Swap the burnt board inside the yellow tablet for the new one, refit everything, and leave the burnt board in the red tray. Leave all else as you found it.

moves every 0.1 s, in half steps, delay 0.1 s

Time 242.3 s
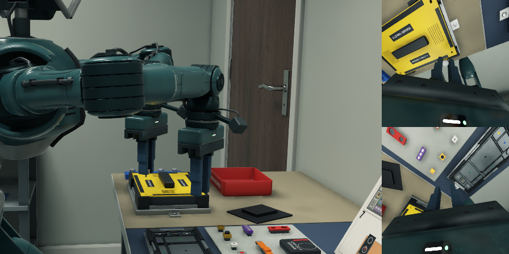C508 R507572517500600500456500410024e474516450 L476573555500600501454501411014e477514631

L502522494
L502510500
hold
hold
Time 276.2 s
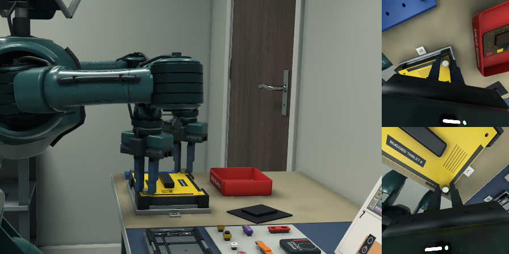C508 R478582554500600500591500458023e495517482 L497583607500600500596500474022e459521673

R500500500500426500500 L500500500500426500500
hold
L500500500500496498500
R500500500500500500500
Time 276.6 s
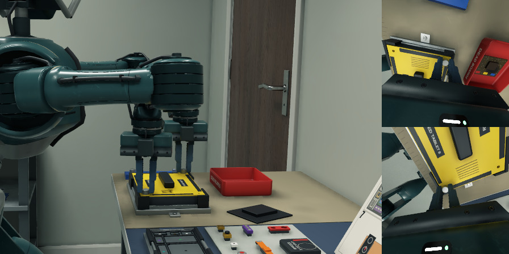C508 R478582554500600500600500501015e495518482 L497583608499600500599500517014e459521672

hold
hold
R500500498500550500500e500494500 L500500500500548500500e498494498
R500500498500598500500 L500500500500598500500
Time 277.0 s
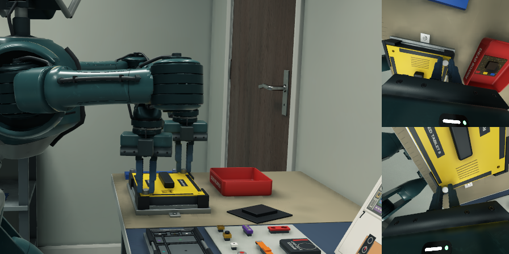C508 R478582554500600500600500498015e495518482 L497583608500600500599500514014e459521672

R500500498500620500500 L500500500500620502500
R500500500500622500500e500500500 L500500500500620502500
R500500500500622500500 L500500500500622502500
R500500500500622500500e500494502 L500500500502622502500e498496500
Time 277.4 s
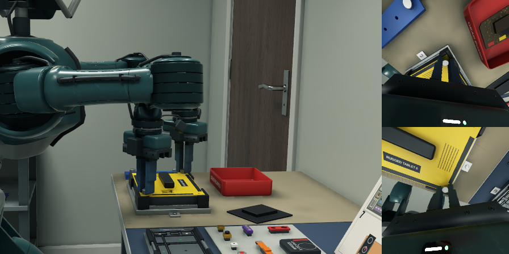C508 R478582554500600500564500423015e495517482 L497583607501600500576499435014e459521673

R500500500500622500500 L498500500502622502500
R500500500498622500500 L498500500502622502500
R500500500498622500500 L498500500502622502500e500500500
R500500500500622498500e500494502 L500500500502622502500
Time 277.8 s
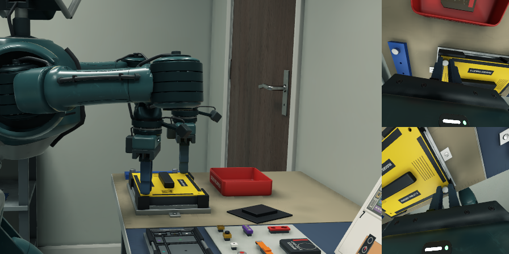C508 R478582554500600500482500402015e495517482 L497583607501600499499499400014e458521673

R500500500500622498500 L500500500502622502500
R500500500500620498500 L500500502502620502500
R500500500500620500500e500498500 L500500502502620502500
R500500500500622500500 L500500502502622500500
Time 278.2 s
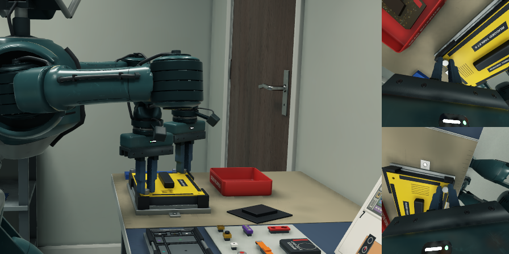C508 R478582554500600500413500450015e495516482 L497583607500600499423500437014e459521673

R500500500500622500500 L500500502502622500500
R500500500500622500500e500496502 L500500502502622502500e498498498
R500500500498622500500 L500500502502622502500
R500500500498622500500 L502500502502622502500
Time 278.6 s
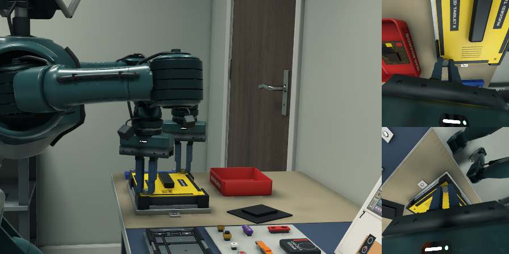C508 R478582554500600500406500535015e495516482 L497583607500600500402500519014e459522673

R500500500498622498500 L502500502500622502500e500500500
R500500500500622498500e500496500 L502500502500622502500
R500500500500622498500 L502500502500622500500
R500500500500622500500e498490500 L502500500502622500500
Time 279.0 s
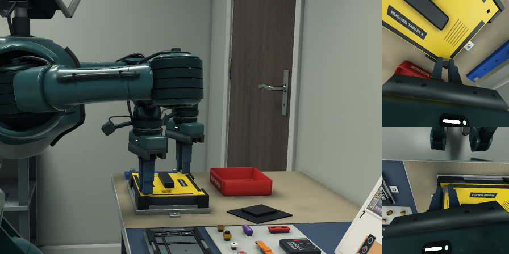C508 R478582554500600500467500594015e495516482 L497583607500600500452500588014e459521673

R500500500500622500500 L502500500502622500500e500496500
R500500500500624500500 L500500500500622502500
R500500498500624500500 L500500500500624502500
R500500498500616500500 L498500500502616500500
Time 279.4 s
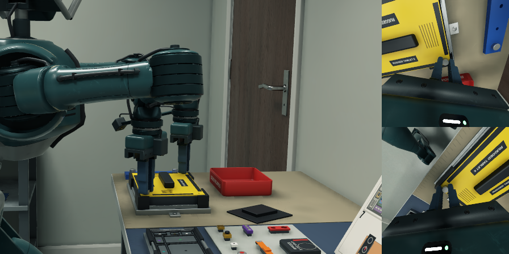C508 R478582554500600500551499586015e495514482 L497583607500600499535501594015e459521673

R500500498498574500500 L500500500502574500500e502496498
R500500500500530500500 L500500502500530500500
R500500500500506500500
L500500500
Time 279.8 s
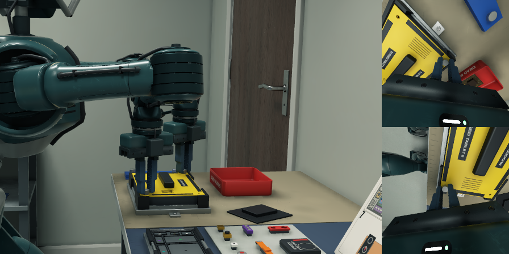C508 R478582554500600500582500557015e495514482 L497583607500600500572500569014e459521673

R500500500500500500510 L500500500500500500510
R500500500500500500509 L500500500500500500509
hold
hold
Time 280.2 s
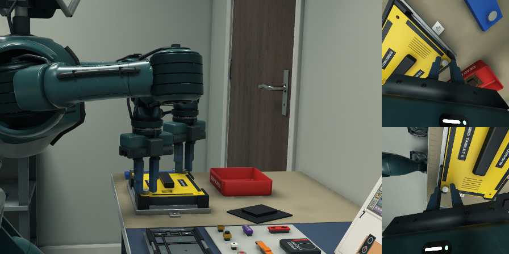C508 R478582554500600500583500556024e495514482 L497583607500600500572500569023e458522673

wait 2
R500496500 L500496500
R500480500 L500482500500492500500
R502462494 L500466502500478500500
R516454475 L498462506500446500500
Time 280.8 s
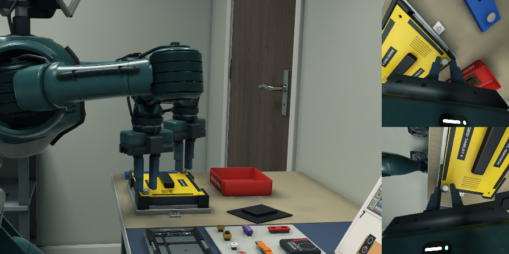C508 R478579554500600500582500557024e495513482 L497581607500600500569500572023e458521673

R534458452500498502500 L497466512500414500500
R549474431500496502500 L497474518500396500500e487482511
R556490418 L496480524500392498500e483482515
R559498410498496500500 L494486530500392498500e479486518
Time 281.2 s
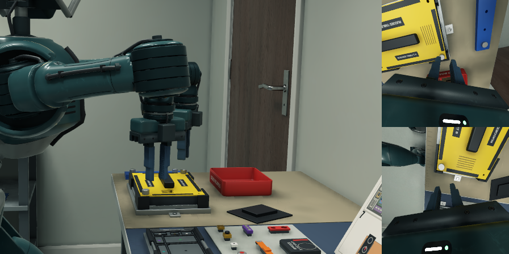C508 R485572543500600500581500558024e489511470 L497574610500600500515500599023e457518674

R561498410 L494490534500392500500e479490518
R561500412498496500500 L494494534500392500500e479494518
R558500414500496500500 L494498534500392500500e476496520
R552500424500496500500 L494500534500392500500e474498522
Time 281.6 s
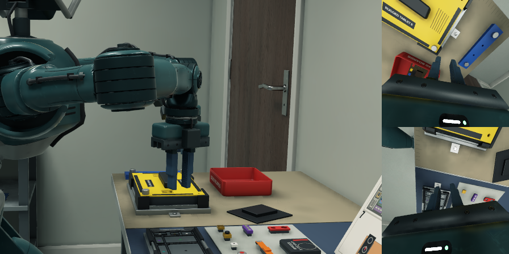C508 R498572524499600500580500560024e477514454 L495573617500600500441500581023e452515679

R545498435 L494500534500392500500e477498518
R534498452498498498500 L494500534500392498500e474500520
R523500466 L494500534500392498500e475496518
R511500483 L494500534500392500500e475496518
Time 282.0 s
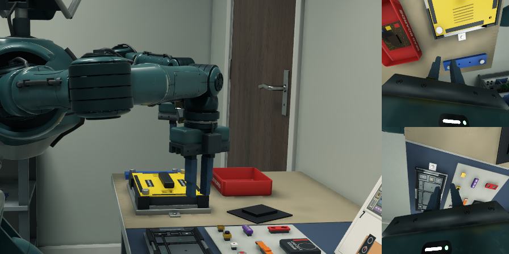C508 R507572512500600500579500561024e470517447 L494572624500600500401501516023e447515683

L494502534500392500500e475496516
L494502534500392500500
R500500500 L492504533500394500500
L494506534500394500500
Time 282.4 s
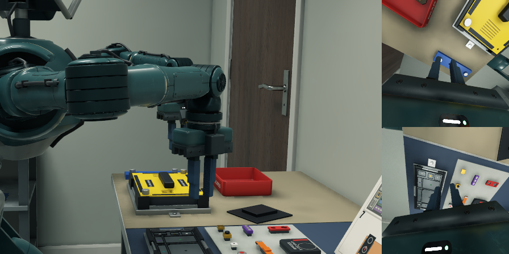C508 R507572511500600500579500561024e469517446 L493573631500600500419500442023e441515686

L494512532500392500500
L496518526500392498500e481502511
L494526522500392498500e483500509
L497530516500392500500
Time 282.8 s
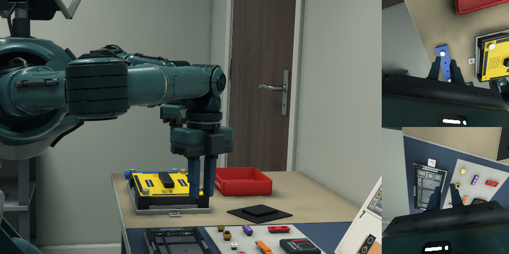C508 R508572510500600500579500561024e469517446 L492576638500600500482500402023e436516689

L497532510500398500500
L500534504500428500500
L500532500500464500500
L500520500500486500500
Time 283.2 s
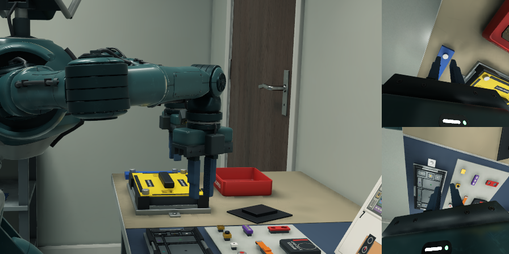C508 R507572510500600500579500561024e469517446 L491583639500600500542500409023e435518690

hold
hold
L502510500
L502522500500502500500
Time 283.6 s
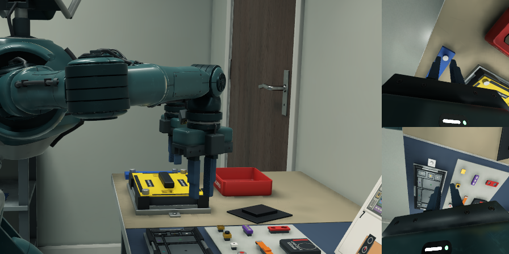C508 R507572510500600500579500561024e469517446 L491584639500600500545500411023e435519690

L500526500
L500522500
L500516500
L500512500
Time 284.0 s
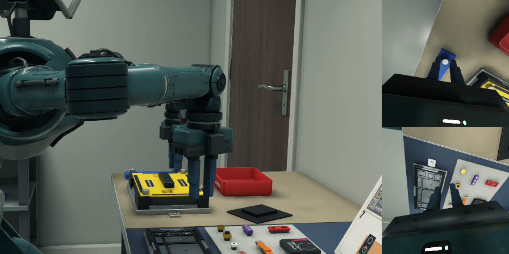C508 R507572510500600500579500561024e469517446 L491589639500600500545500411023e436521690

hold
hold
L500500500500500500485
hold
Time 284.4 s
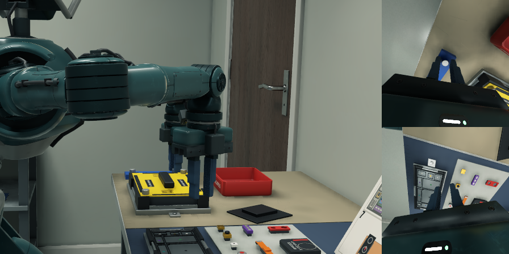C508 R507572510500600500579500561024e469517446 L491590639500600500545500411023e436521690

hold
hold
L500496500
L500478500
L500456498500502500500e498480500
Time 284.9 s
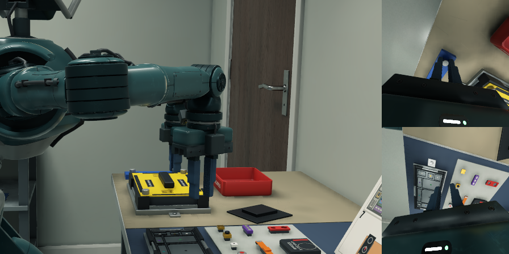C508 R507572510500600500579500561024e469517446 L491590639500600500545500411014e436521690

L503434488500506500500e502466496
L504422472500512500500
L510436441500514500500
L517458411500516500500
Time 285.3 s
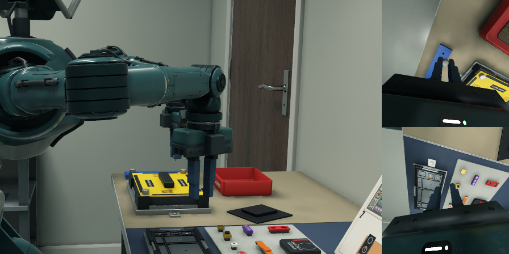C508 R507572510500600500579500561024e469517446 L492578637500600500541500409014e437516689

L522482395500516500500
L522494389500516500500
L522502387500516500500e577490427
L522500387500516500500e572488421
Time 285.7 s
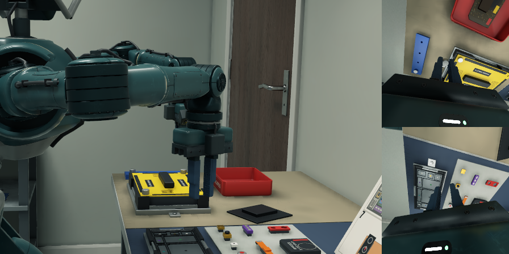C508 R507572510500600500579500561024e469517446 L495572616500600500530500405014e452512678

L522500389500516498500e566492415
L522500389498516498500e558498414
L522500387498516500500e553500410
L522500387500516500500e547502403
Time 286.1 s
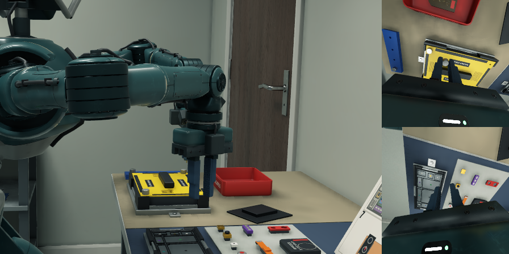C508 R507572510500600500579500561024e469517446 L500572593500600500519500402014e466511660

L522500389500516500500e542506397
L522500393500514500500e531504400
L519502405498514500500
L516508421498512498500
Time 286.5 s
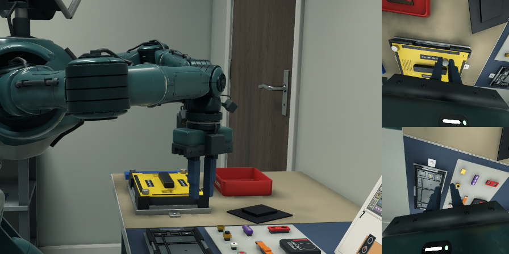C508 R507572510500600500579500561024e469517446 L504572569499600501508501400014e475511639

L511520453
L505528480
L502520496
hold
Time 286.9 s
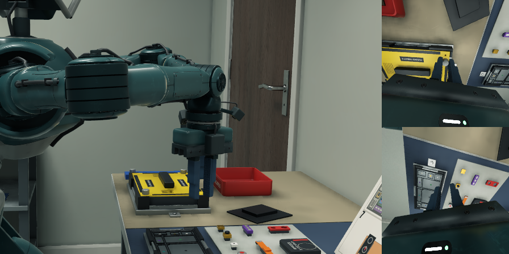C508 R507572510500600500579500561024e469517446 L506576558500600500502500400014e477514628

hold
L500500502500502500500
hold
hold
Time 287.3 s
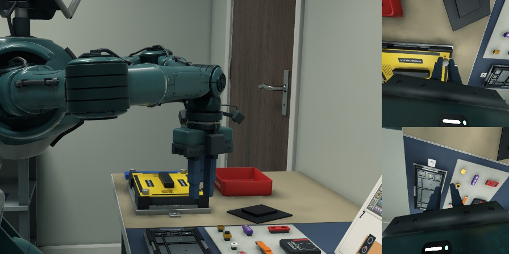C508 R507572510500600500579500561024e469517446 L506577558500600500501500400014e477515628

L498510500
L498520500
L500522500
L500516500
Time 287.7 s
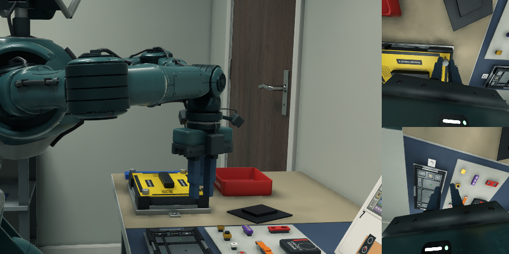C508 R507572510500600500579500561024e469517446 L506580558500600500501500400014e478516628

L500512500
L500510500
L500510500
L500510500
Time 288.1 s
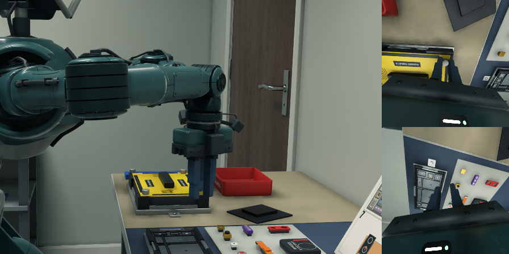C508 R507572510500600500579500561024e469517446 L506582558500600500501500400014e478518628

hold
hold
L500500500500498500510
L500500500500498500508
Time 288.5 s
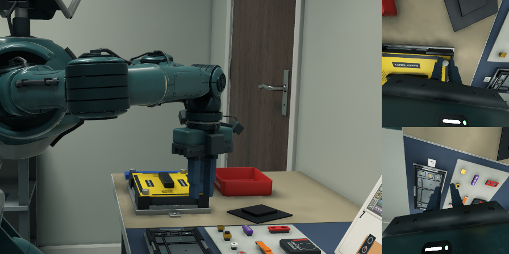C508 R507572510500600500579500561024e469517446 L506583558500600500502500400014e478518628

hold
hold
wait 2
L500496500
L500480500
